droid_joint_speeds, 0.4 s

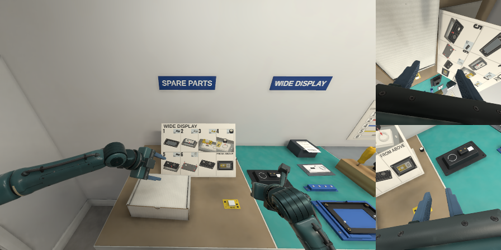R joints 11 22 -22 125 1 -87 34, 487 -208 151, 71 -8 -70, -10 -99 0, 30. L joints 54 66 -66 116 67 -46 -49, 494 203 178, 51 -44 -74, 81 -3 58, 76. Torso joints 451. Base. Camera 119 16 606, 87 15 -48, 17 -98 0

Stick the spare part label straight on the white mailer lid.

[0.00, 0.00, 0.00, 0.00, 0.00, 0.00, 0.00, 0.73, 0.00, 0.00, 0.00, 0.00, 0.00, 0.00, 0.00, 0.31, 0.000, 0.075, -0.170, -0.228]
